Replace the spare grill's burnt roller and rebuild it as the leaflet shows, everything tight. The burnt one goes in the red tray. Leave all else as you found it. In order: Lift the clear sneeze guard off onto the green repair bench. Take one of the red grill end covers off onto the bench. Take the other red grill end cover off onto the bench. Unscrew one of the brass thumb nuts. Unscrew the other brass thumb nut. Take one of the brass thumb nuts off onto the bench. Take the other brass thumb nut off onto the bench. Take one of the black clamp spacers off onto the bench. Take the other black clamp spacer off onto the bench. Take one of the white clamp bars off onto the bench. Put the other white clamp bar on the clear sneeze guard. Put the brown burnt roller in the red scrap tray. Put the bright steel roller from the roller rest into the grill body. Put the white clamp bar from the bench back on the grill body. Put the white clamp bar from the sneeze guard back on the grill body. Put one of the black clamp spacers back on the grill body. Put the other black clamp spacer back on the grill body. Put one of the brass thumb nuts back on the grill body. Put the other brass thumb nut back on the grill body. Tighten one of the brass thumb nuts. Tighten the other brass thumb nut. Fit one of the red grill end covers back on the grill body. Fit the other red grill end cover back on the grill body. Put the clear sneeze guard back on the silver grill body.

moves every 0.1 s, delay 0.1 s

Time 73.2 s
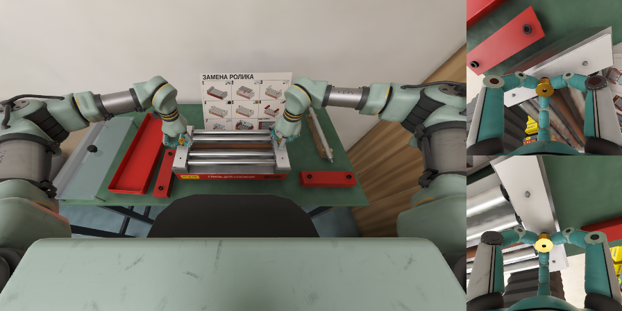C558 R553632349500600500574500433022t500480632i516510632m484509631e610556311 L451632350500600499487501599022t500520632i516491632m484490632e394563310 E500557

R500498499500423500500 L500498499500422501500
R500498499499423500500 L500498499500423500500
R500498499499423500500 L500498499500423500500
R500498499500422500500 L500498499500423500500m510509492
R500498499500422500500 L500498499500422500500
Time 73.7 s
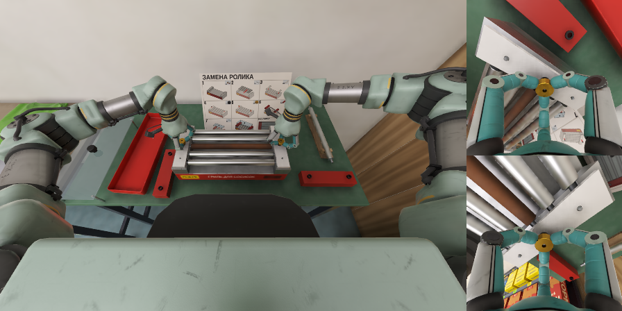C558 R553632349500600499593500538022t500480632i516510632m484509631e608550312 L450632350500600499405501532022t500520632i516491632m484490632e394571308 E500557

R500498499500422500500t500505497i491495495m508496495 L500498499500422500500t500494497i491504495m509508494e508524497
R500498499500422500500t500502499i496498498m504498498 L500498499500422500500t500497499i496502498m504503498
R500498498500424500500t500499500i501500500m499500500 L499498499500424500500t500501500i501500500m500499500
R500498498500443500500t500498500i502501500m499501500 L499498499500443500500t500502500i502499500m499499500
R500498498500467500500t500497500i503501500m498502500 L500498499500467500500t500503499i502498499m497499499
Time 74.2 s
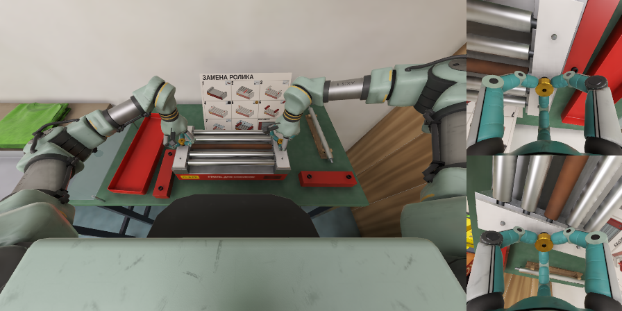C558 R553632349500600500507500600024t500479632i517511632m483509632e606544313 L450632351501600500430500429024t500521632i518491632m483489633e396581306 E500557

Rt500497500i503501500m498502500 Lt500504499i502498499m496499499
Lt500503500
Li502499500
Ri501500500m498501500
R500499499500509500500i501500500 L500499498500509500500i501499501m499499501
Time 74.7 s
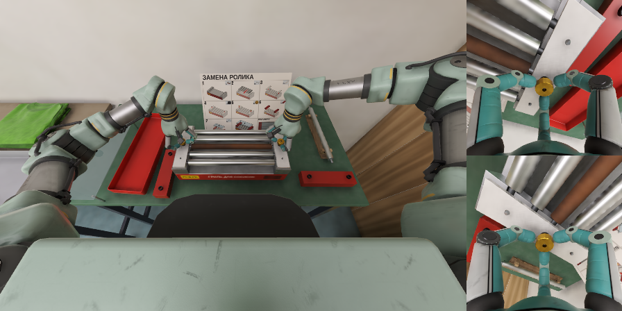C558 R553632349500600500488500599031t500476632i520512632m480511632e606543313 L451632351501600500444500417032t500525632i520489632m479488632e397583306 E500557

R500499499500532500500i501500500 L500499498500532500500i501499501
R500499499500555500500 L500499499500555500500
R500499499500570500500t500499501m499500501 L500498499500570500500
R500499499500576500500 L500499499500576500500
R501498499500578500500 L500498499500577500500
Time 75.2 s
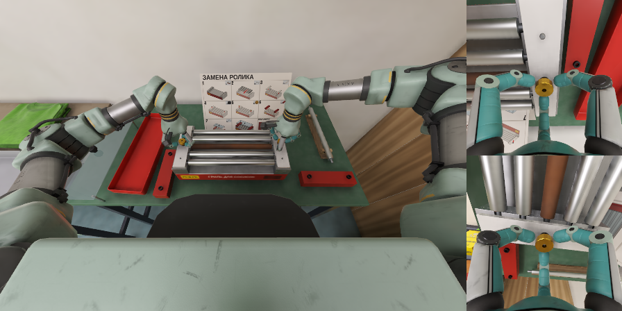C558 R553632349500600500547500588033t500475632i521512632m479512632e607545313 L451632351500600500407500464034t500525632i521488632m479487633e396579307 E500557

R501499498500578500500 L500499499500577500500
R500499499500577500500 L500498499500577500500
R500499498500577500500 L500499498500578500500
R500498499500578500500 L500498499500578500500
R500499499500578500500 L500498499500578500500
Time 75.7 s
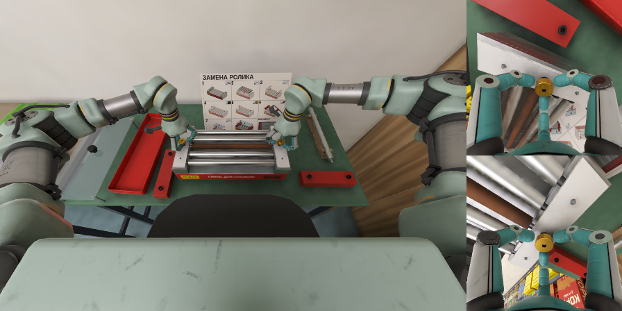C558 R553632349500600499600500495034t500475633i521512632m478512633e609551312 L450632351500600500427500569034t500525632i521488633m479487633e394570309 E500557

R500499499500578500500 L500498499500577500500
R500499499500577499500 L500499499500577500500
R500499498500577499500 L500499499500577499500
R500499499500577500500 L500499499500577499500
R500498499500578500500 L500498498500577500500
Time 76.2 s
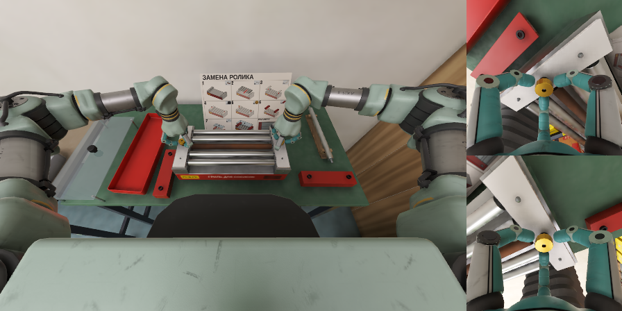C558 R553632349500600499539500408034t500475633i521512632m478512633e610558311 L451632351500600500531500595034t500525632i521488633m479487633e394562310 E500557

R500499499500578500500 L500498498500578500500
R500499499500578499500 L500498498500578500500
R500499499500577499500 L500499499500578500500
R500499499500577500500 L500499499500577500500
R500499498500577500500 L500499499500577500500
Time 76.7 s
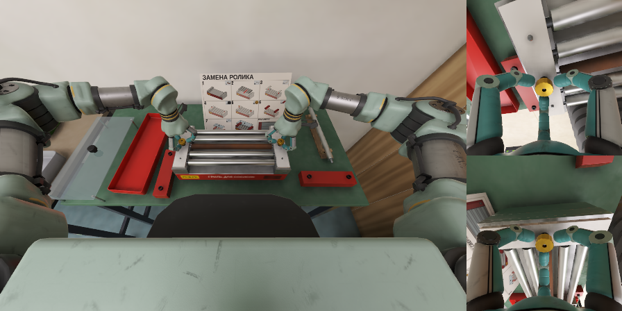C558 R553632350500600500434500425034t500475633i521512632m478512633e611565309 L451632351500600500599500513034t500525632i521488633m479487633e395555311 E500557

R500499498500578500500e497524496 L500498499500577500500
R500498498500578500500 L500498499500578500500
R500499499500578500500 L500498499500578500500
R500499499500577499500t500506500i496498500m505498500 L500499499500578500500t500495500i496502500m504503500
R500499499500577499500 L500499499500577500500
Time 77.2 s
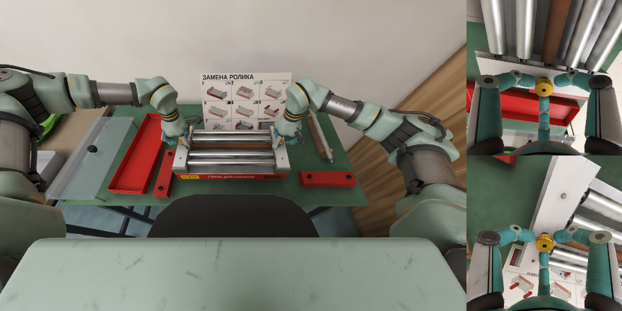C558 R553632349500600500404500528033t500475633i521512632m478512633e610574307 L450632351500600501555501416034t500525632i521488633m479487633e396548313 E500557

R499499499500559500500i496497500m505498500 L500499499500559500500i496502500m505503500
R500499499501513500500t500503500i496497500m505497500 L500498499500513500500t500497501i496502500m505503500
R500499499501467500500t500499499i499499499m501499499 L500498499500467500500t500502500i496503500m501500499
R500498499500437500500t500503497i495498497m505496496 L500499499500437500500t500499499i497502498m504502497
R500499499500426500500t500506495i491495493m510494492 L500499498500426500500t500495496i492504494m508505493
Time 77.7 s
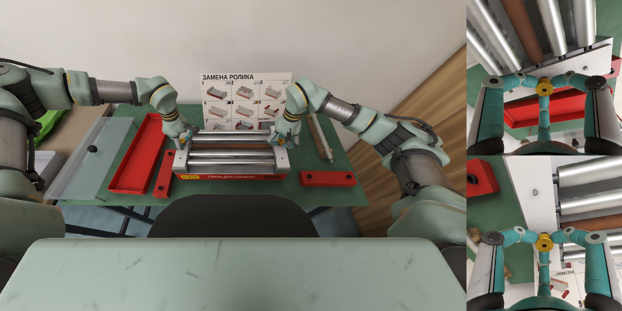C558 R553632350500600501418500557024t500479633i517510633m483510633e609578307 L451632351500600501525501403025t500521633i517491633m483489634e397546313 E500557

R500498499500423500500t500508495i489493493m512494492 L499499498500423500500t500491495i489505492m512508492
R500497498500423500500t500507496m511495493 L500498498500422500500t500493496
R501497498500423500500i490493494 L500498498500422500500m510508493
R501497498500423500500 L500498498500422500500
R501497499500422500500 L500498498501423500500i489504493
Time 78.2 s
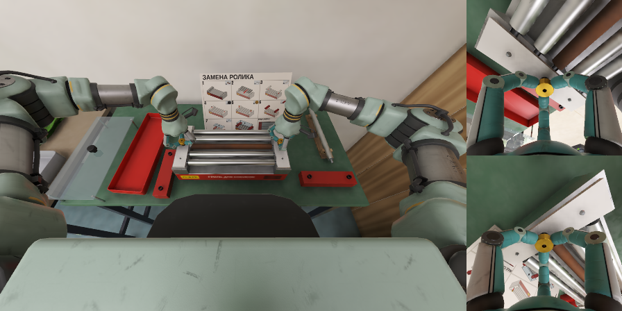C558 R553632349500600500412500453022t500481631i516510632m483508632e611569308 L450632350500600500598500479022t500520632i517492632m484490632e395551312 E500557

R501497499500422500500 L501498498501423500500
R501497499500422500500 L501498498500422500500
R501497499500423501500 L501498499500422500500
R500497499500423501500 L501498499500422500500
R500497499500423501500 L501498499500423501500
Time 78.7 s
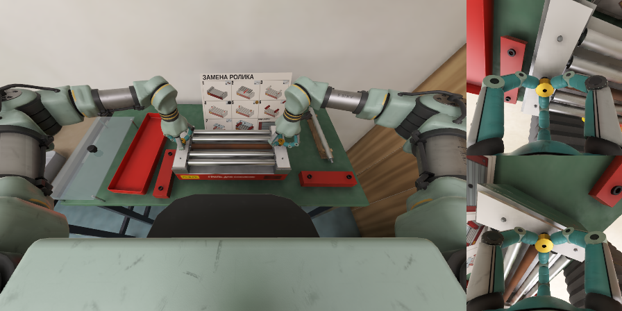C558 R553632349500600500505500400022t500481631i516510632m483508632e611561310 L451632350500600500561500579022t500520632i516492632m484490632e394558311 E500557

R500498499500422500500 L501498499500423500500
R500497499500422500500 L501498499500422500500
R500497499500422500500i491492493m511496493 L500498499500422500500m509509493
R500498499500422500500 L500498499500422501500e504522498
R500498499500422501500 L500498499500422501500
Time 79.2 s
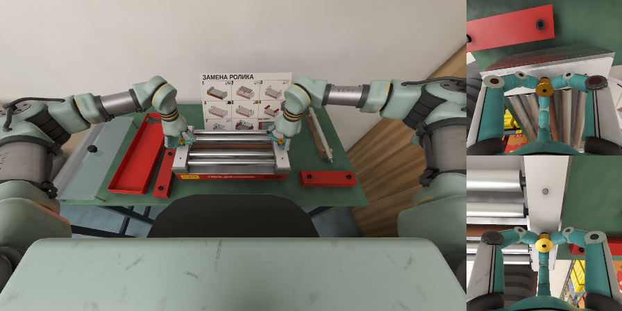C558 R553632349500600499592499461022t500481632i516510632m484509632e609554311 L450632350500600499455501589022t500520632i516491632m483491632e394565309 E500557

R500498499500423501500 L500498500500422500500
R500498499500423500500 L500498500500423500500
R500497499500423500500 L500498500500423500500
R500498499500422500500 L500498499500423500500
R500498499500422500500 L500498499500422500500
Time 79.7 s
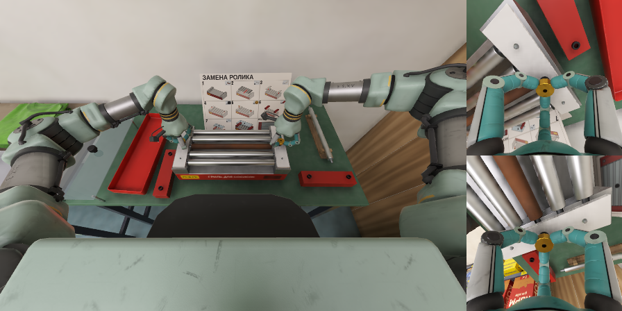C558 R553632350500600500575500566022t500481632i517509632m484509631e608548313 L451632351501600500400501498022t500520632i515491631m483492632e394574308 E500557

R500497499500422500500 L499497499500422500500
R500496498500432500500 L499497499500432500500t500493496i491504495
R500496498500455500500 L499497499500455500500
hold
hold
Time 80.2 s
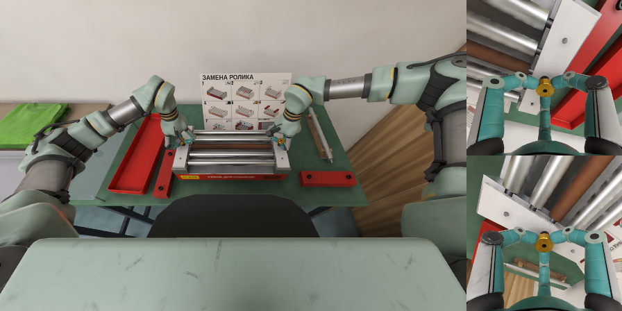C558 R553631349500600500492500600022t500481632i517509632m484509631e606543313 L451632351501600500442501419022t500520632i515491631m483492632e396582306 E500557

R500498499500498500500m509495495
L500498499500500500500
hold
hold
R500493499 L499494498
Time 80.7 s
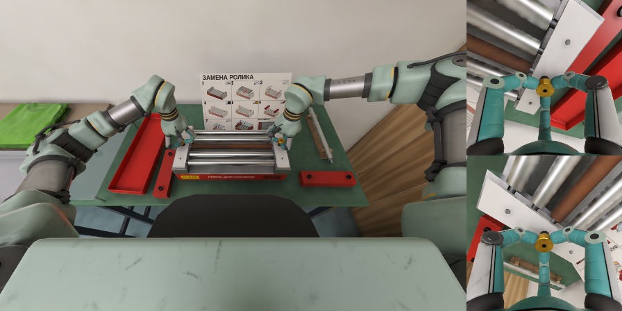C558 R553631349500600500488500599022t500481632i517509632m484509631e606543313 L451631351501600500444500417022t500520632i515491631m483492632e396582306 E500557

R500485499 L499489498
R500472497500503500500 L499481499
R501462495500507500500 L500475498
R504465488500523500500 L501470493500506500500
R508477480500541500500t500507497 L502469486500513500500i492505495m511506494
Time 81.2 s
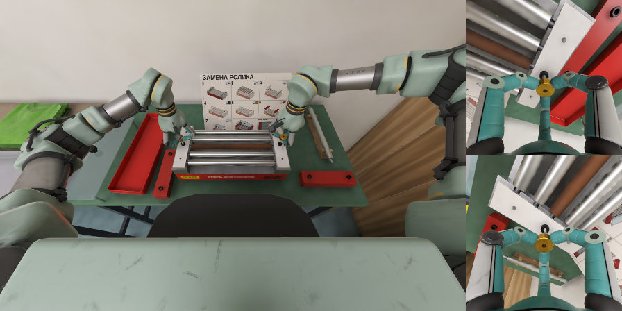C558 R553622349500600500493500600022t500481632i517509632m484509631e607538312 L450625350501600500444500417022t500520632i515491631m483492632e396579307 E500557

R510490472500555500500i489494492 L503476476500525500500
R512496470500561500500 L504486466500535500500
R512498469500563500500 L504493459500543500500
R512498469499564500500 L504497455500546500500
R511499469499565500500 L504498455500547500500
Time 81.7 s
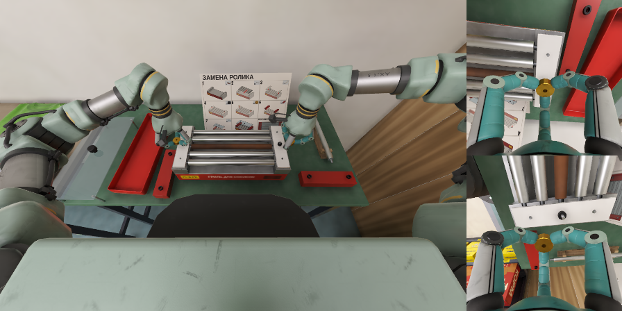C558 R558619338500600500566500575022t500480632i517509632m484509632e615538306 L452618339501600500414501448022t500520632i515491631m483491632e391573306 E500557

R511499469499565500500 L504499455499547500500
R511499469500565500500 L504499455499547500500
R512499469500565499500 L504499455499547500500
R512498469500565499500 L505500454500548500500
R512499469500565500500 L504503455500547500500
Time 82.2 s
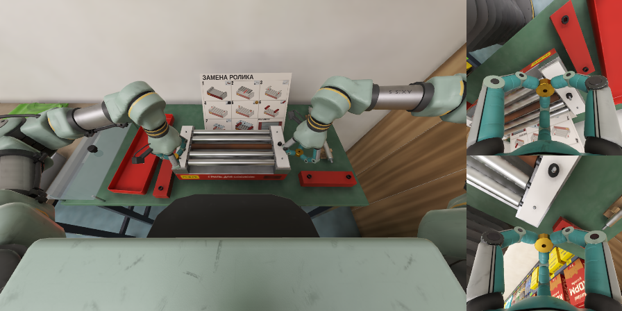C558 R562619325500600499600500490022t500480632i517509632m484509632e624543298 L453618321500600500401500515022t500520632i515491631m483491632e386569302 E500557

R512499469500565500500 L504512457500544500500
R512499469500565500500 L503523461499540500500
R511501469500564500500 L503536470499531500500
R511506470500564500500 L502546479499521500500i492505495m511507493
R510521473499557500500 L501553489500512500500
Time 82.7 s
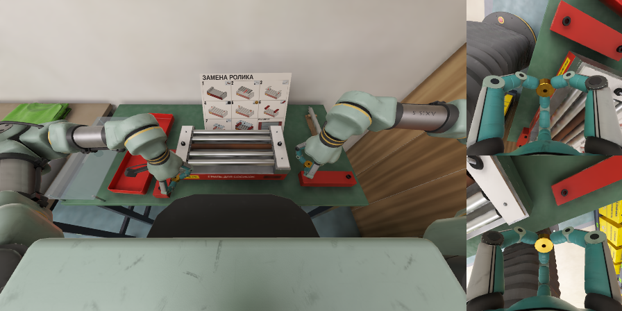C558 R567619313499600500551500414022t500480632i517509632m484509632e632550289 L455627305500600499425500567022t500520632i515491631m483491632e385571301 E500557

R508540478499548500500e508527486 L500556494
R505558484499532499500 L500557498
R503569491500518499500 L500556498
R501573496 L500551499
R500573498 L499544499
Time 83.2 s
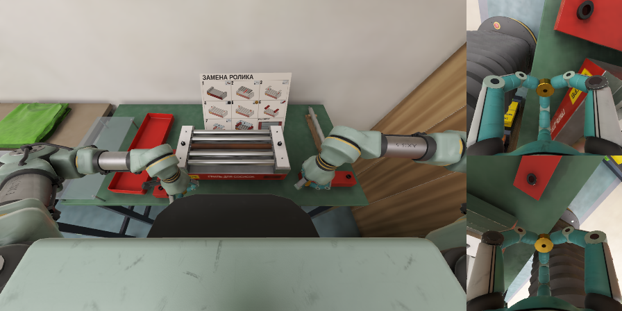C558 R570639306500600499499499400022t500480632i517509631m484509632e634562284 L455651303500600499431501572022t500520632i516491631m483491632e386584296 E500557

R500564497 L499534499
R500552498 L499525498
R500536498e493518502 L500517498
R500524498t500506496i491494493m507496496 L500512499t500494496i493504496m509507494
R500513499t500503499i496497498m503498499 L500507499t500497499i497502499m504503498
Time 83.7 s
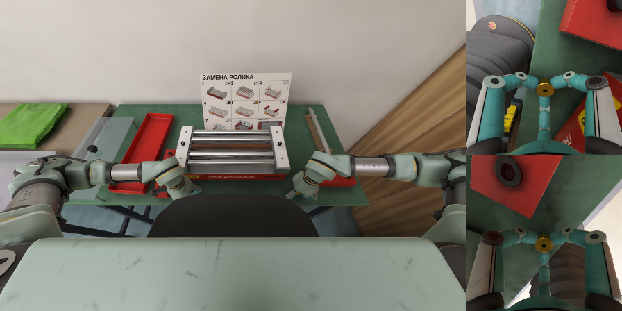C558 R570663306500600499498499400022t500480632i517509631m484509632e631576285 L455664303500600499430500572022t500520632i516491631m483491632e387592292 E500557

R499505499t500499500i501500500m500501500 Lt500501500i501500500m500499500
Rt500498500i501501500m499501500 Lt500502500i502499500m499499500
Rt500497500i502501500m498501500 Lt500503499i502498499m498499499
Rt500496499i503502499m497502499 L500499499t500504499i503498499m497499499
Rt500494500i506504500m494504500 Lt500506500i506496500m494496499
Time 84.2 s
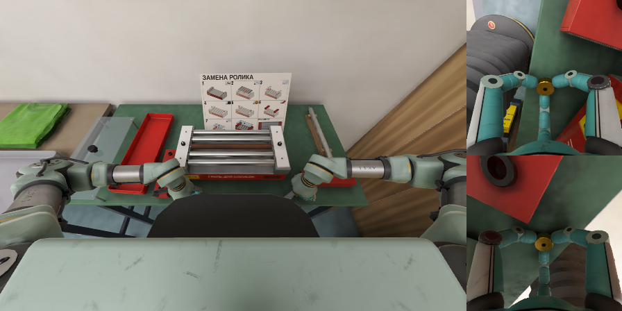C558 R570666306500600500498500400027t500477633i519510632m482510632e630577285 L455666303500600499430500572027t500523632i518490632m481490633e387593291 E500557

Lt500504501m495496500
Li504497501
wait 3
R500499499
hold
Li501500500
hold
hold
R500485499 L500485499
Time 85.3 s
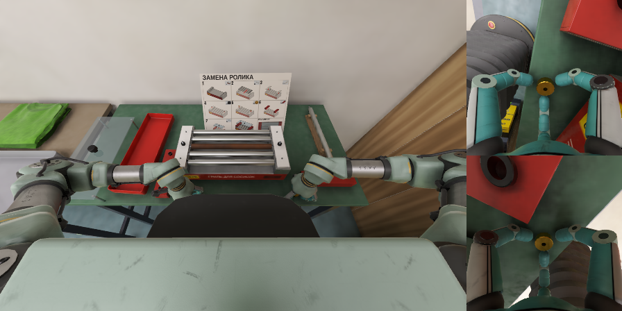C558 R570666306500600500498500400040t500472633i525514632m476514632e630577285 L455666303500600499430500572040t500528632i524486632m476486632e387593291 E500557

R500470499 L500470499
R500451500 L500450500
R500439499 L499438499
R499431499 L499430499
R499428500500500500500e508461500 L499427500500501500500e497458519
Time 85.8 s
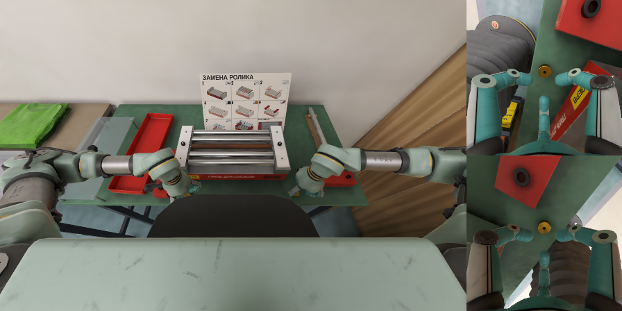C558 R570650306500600500498500400040t500472633i525514632m476514632e633571284 L455650304500600500430500572040t500528632i524486632m476486632e386587294 E500557

R496428507 L499428507500504500500e499454520
R493432516t500505500i497498500m503498500 L497432517499509500500t500496500i497502500m503502500
R487445531i496498500m504498500 L496445535499517500500t500495500i496502500m504502500
R481459545 L495460551499524500500i496502500
R476476557t500500499i499500499m502499499 L493477563500530500500t500499499i498501499m502501499
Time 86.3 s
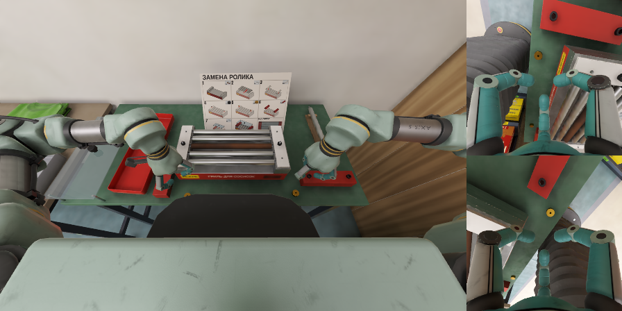C558 R567623313500600500498500400033t500476633i522512632m479512632e633555287 L454622311500600500440500580033t500524632i522488632m478488632e384568302 E500557

R474488563t500503498i495498497m505497497 L493488569500533500500t500499500i499501500m501501500
R473495566t500499500i499499500m501499500 L492495571501534500500t500499499i496502498m504502498
R473498565t500503499i495497498m505497498 L492499570501534500500t500500501i499500501m501500501
R477503556t500500501i501500502m498501502 L493504561501530500500t500498499i496502498m504502498
R481509545t500500501 L494509549501525500500t500500501i501499501m499500501
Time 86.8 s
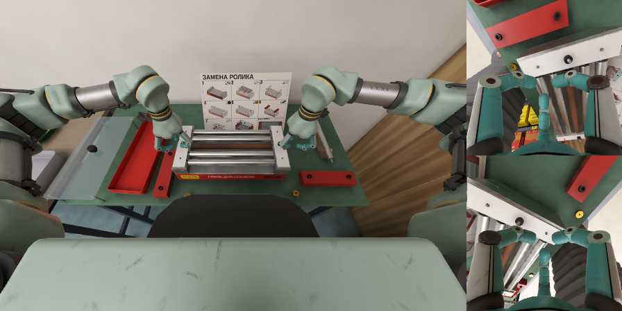C558 R557618339500600499498499400025t500478631i518510631m483510631e620552303 L452618340500600499483501598028t500523632i519489632m481489632e389557306 E500557

R488514528 L497514531501516500500
R494516515 L498517515501509500500t500501501
R498512504 L500513505m499499501
hold
R500501499
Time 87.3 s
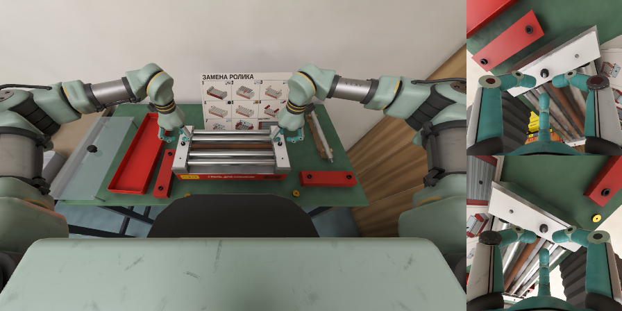C558 R553624349500600499498499400029t500477632i520511632m481511633e611555310 L450624350500600499502501600029t500523633i519489632m481489632e393558310 E500557

hold
hold
hold
R500508499 L500508498
R500517499 L500517498
R500524499 L500523498
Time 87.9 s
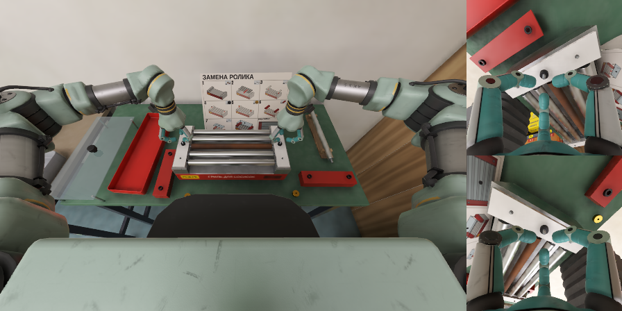C558 R553626349500600500498500400029t500477632i520511632m481511633e611556310 L451626351500600500502500600029t500523633i519488632m481489633e393559310 E500557

R500523500 L500523499
R500518499 L500518499501500500500
R500513499 L500514499
L500507499
hold
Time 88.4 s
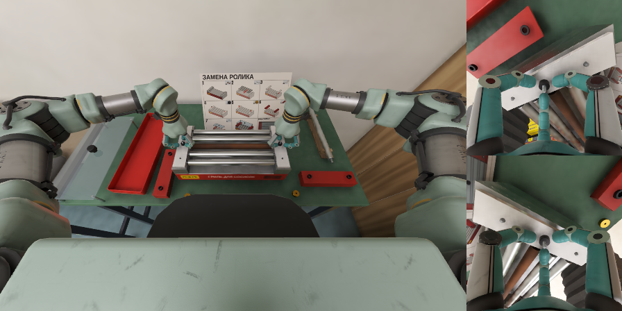C558 R553634350500600500498500400029t500477632i520511632m481511633e610561310 L450634351500600500502500600029t500523633i519488632m481489633e394564310 E500557

R500500499
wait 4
L500499499
R500500499t500505500i496498500m504497500 L500500499t500495500i496503500m504503500
hold
Rt500505500i496498500m504498500 Lt500495500m504503500
Rt500503500i496498500m504498500 Lt500496500i496502500m504502500
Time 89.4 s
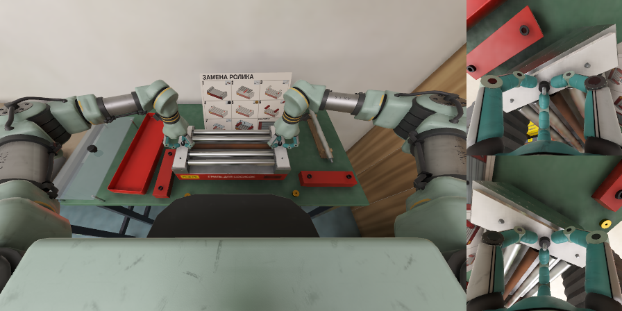C558 R553635350500600500498500400023t500481632i517510632m483509632e610562310 L450635351500600500501500600023t500519633i517490632m483490632e394565310 E500557

Rt500503500i496498500m504498500 L500500499t500497500i496502500m504502500
Rt500503500i496498500m504498500 Lt500497500i496502500m504502500
Rt500501500i500500501m500500501 Lt500501500i499500500m501500500
Rt500500499i498499498m502499498 Lt500499499i497502498m503502498
Rt500502497i495497496m505497496 Lt500497497i495503496m505503496
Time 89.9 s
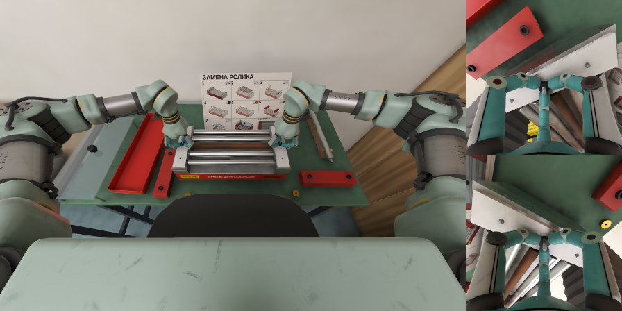C558 R553635350500600500498500400015t500484633i514508633m487508633e610562311 L450635351500600500501500600015t500516633i514492633m487492633e394565310 E500557

Rt500503497i494497496m506497496
Rt500504498 L500499498t500496498i495503497m506503497
Rt500503499
Lm505502498
hold
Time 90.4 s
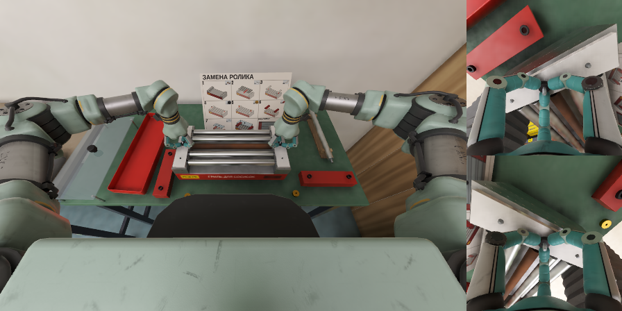C558 R553635350500600500498500400013t500485631i513507631m488507631e610562310 L450635351500600500502500600014t500515632i513493632m487493632e394565310 E500557

L500499499
hold
R500498499 L500498499
R500492499 L500492499
R500486499 L500485499
R500479499 L500478499
R501475498 L501473498
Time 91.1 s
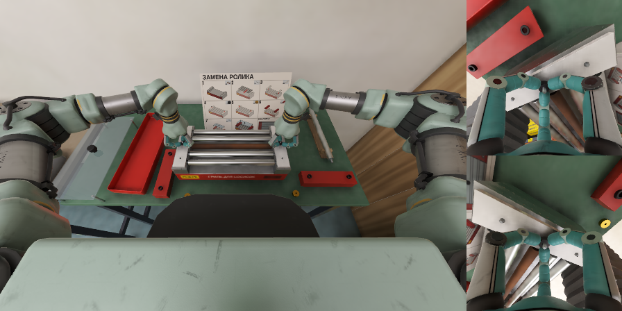C558 R553634350500600500498500400013t500485631i513507631m488507632e610561310 L450633351500600500501500600014t500515632i513493632m487493632e394564310 E500557

R504466498 L503464492500497500500
R511459497 L507458483500492500500
R531465494 L516466464500483500500
R551478491 L524480446500474500500
R566490489 L530492433499468500500
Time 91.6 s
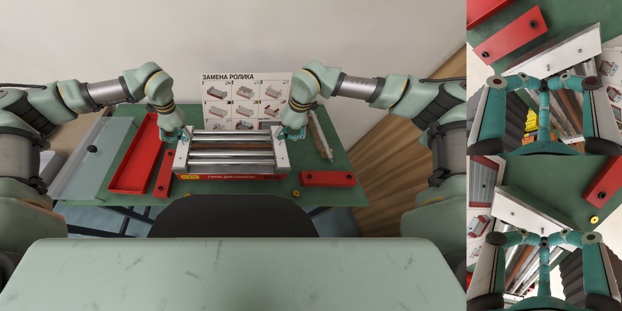C558 R557620349500600500498500400013t500485631i513507631m488507631e614553308 L453620346500600501493499600014t500515632i513493632m487493632e392557309 E500557

R572498489 L533498428499465500500
R572507489 L533503428499465500500
R568518489m504496498 L530511431499466500500
R554536491 L525528441499470500500m505503496
R538552493 L519547453499476500500
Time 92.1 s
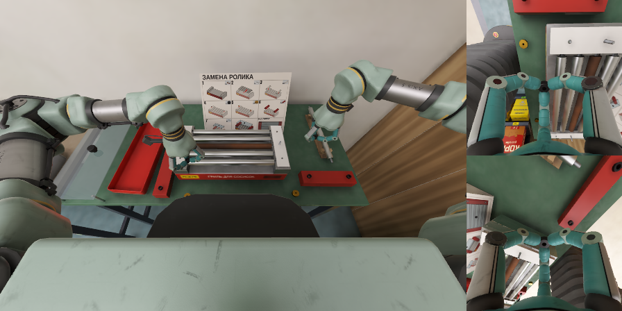C558 R585621345499600500498500400013t500485631i513507631m488507632e630552292 L465619318500600500448499585014t500515632i513493632m487493632e395565311 E500557

R521564496 L512563470500485500500
R509570498 L505571484
R501570498 L501574494500497499500
R499566498 L499572497
R499555498 L499562498
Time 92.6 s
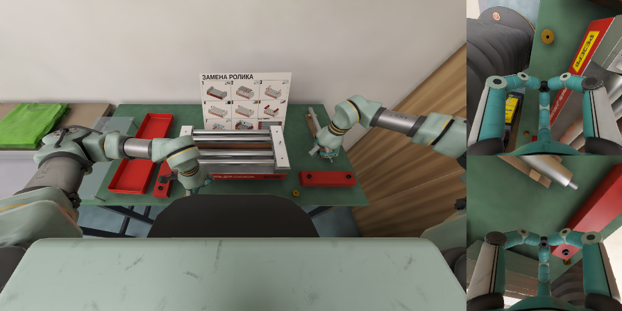C558 R595647344500600499498499400013t500485632i513507631m487507632e631564288 L470644305499600500431500572014t500515632i513493632m488494631e401585308 E500557

R499542498 L499549498
R499529499i496497498m505497496 L499533498
R499519499t500502499i497498499m504498498 L499521499t500498499i496502498m504502498
R499510499t500501499i499499499m501499499 L499511499t500499499i499501499m501501499
Rt500499500i500501500m499500501 Lt500501500i501500500m499500500
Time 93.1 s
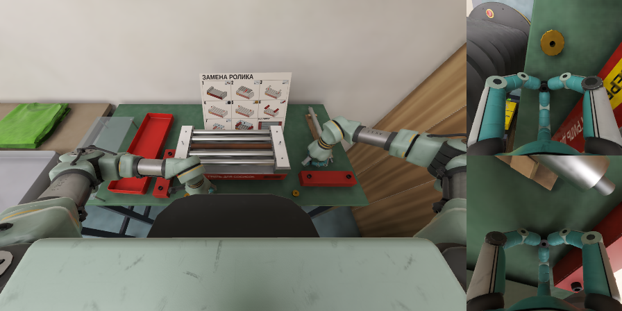C558 R595665344500600500498500400013t500485632i513507632m487507632e628573290 L470665305500600499430500572014t500515632i513493632m488494631e401597301 E500557

Rt500498500i501501499m498501500 Lt500502500i502499500m498499500
Rt500497500i502502500m497502500 Lt500503500i503498500m497498500
Rt500496500i504502500m496502500 Lt500504500i504498500m497498500
Rt500495500i505503500m493504500 Lt500505500i504497500m495497500
Ri504502500m495503500
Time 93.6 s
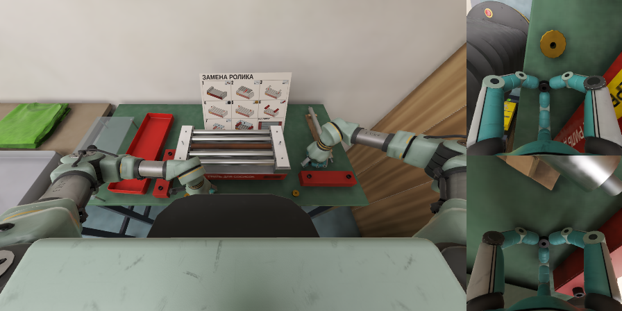C558 R595666344500600500498500400020t500481632i515509632m485508632e627574290 L470666305500600500430500572021t500519632i517491632m484492632e401597301 E500557

Rm496503501 Lm497498501
Rt500499501i501501501m499501501
hold
Lm500499500
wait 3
R500486499i501501500m500501500e501490502 L500483499
R500471499t500499500 L500465499
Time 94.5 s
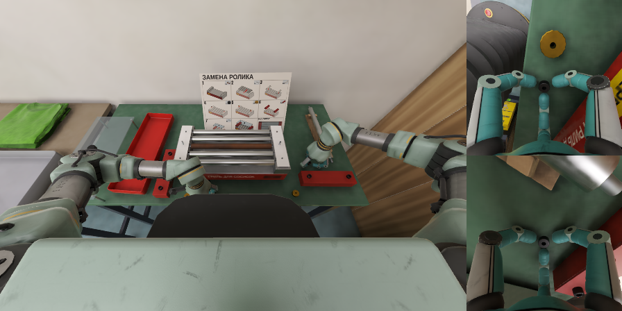C558 R595666344500600500498500400029t500478633i519511632m480511632e627574290 L470666305500600500430500572029t500522632i519489632m481489632e401597301 E500557

R499451500 L500444500
R499439499 L499431499
R499431499 L498423499
R498428499 L497421502500502501500t500505500i504498500m496498500
R493429500501500500500t500501500m500499500 L493425513502507501500t500511502i511493504m489494504
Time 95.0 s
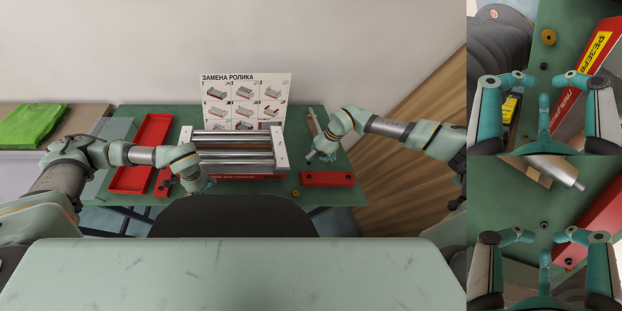C558 R595648344500600500498500400030t500477633i520512632m480512633e631564288 L471645305500600500430500572029t500522632i519489632m481489632e400586307 E500557

R485432503503500500500t500496500i503502500m496502500 L489433527505512501500t500513506i512493506m488493506
R470442508507500500500t500490502i511506504m489506504 L482451545508519501500t500509505m491495505
R455455513510499499500t500488504i511506505m489506505 L476469559511525502500
R442472517513499499500 L472485568513529503500
R435485520515499500500 L471493572514530504500
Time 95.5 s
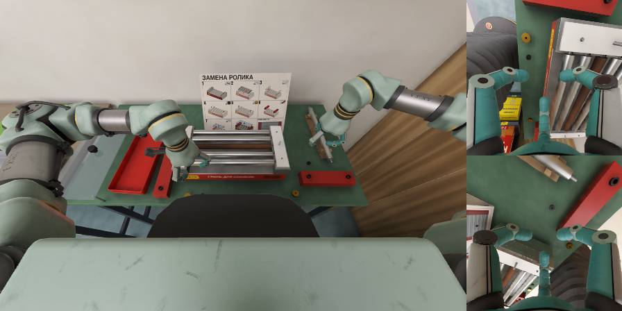C558 R587622346500600507498507400048t500468635i528516636m472516636e632553289 L465620319500600508446493584056t500536637i531482638m469482638e395566311 E500557

R432494521516500500500 L470497573514530505500
R433499520516500501500e465507537 L471499572514530507500
R442504517514500501500 L474503566514528507500
R453509513511499501500 L478508556512524507500
R470514508507499500500t500499501 L485514537509516505500
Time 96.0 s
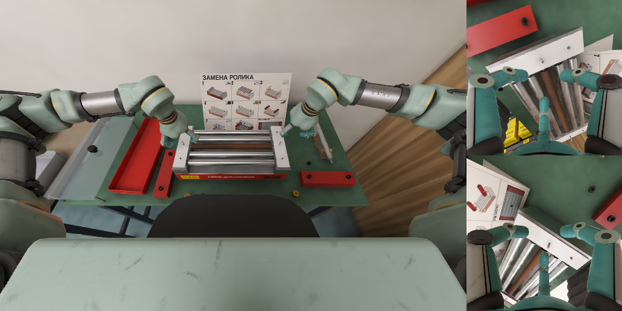C558 R561619356500596528499528404055t500465637i531518637m469518637e620554303 L455619349500596527486474595057t500536638i532482638m468482638e389558307 E500557

R484516504504500500500 L492518519
R495512501502500500500 L497514506
R499506499
L500502499
hold
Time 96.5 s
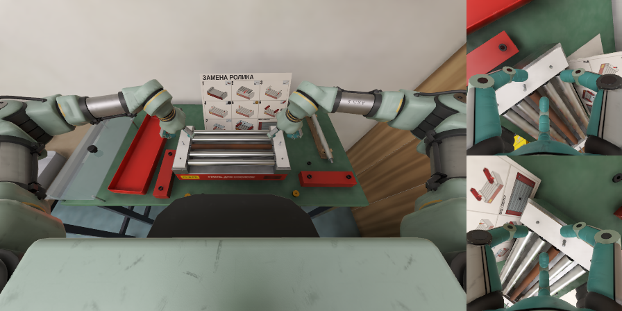C558 R553625359500594534499534406056t500464638i531518637m469518637e615559307 L451624360501594534501466594057t500536638i532482638m468482638e389561306 E500557

hold
hold
R500508499 L500508499500501500500
R501517499 L501517499
R501524499 L501523499
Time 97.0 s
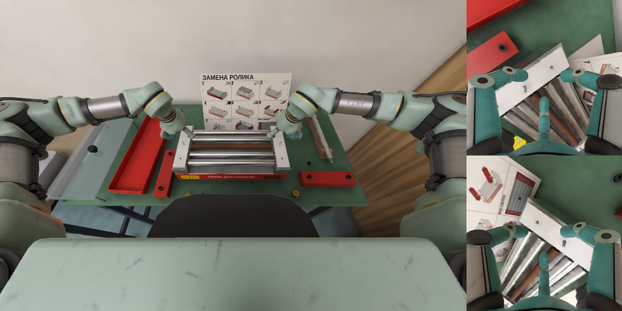C558 R553626359500594534499534406056t500464638i531518637m469518637e615559307 L451626360501594534501466594057t500536638i532482638m468482638e389562306 E500557

R500523499 L500523499
R500519499 L500518499
R500513499 L500513498
R500507498 L500507499
Rt500502498i496498495m503498495 Lt500498498i496502495m504502495
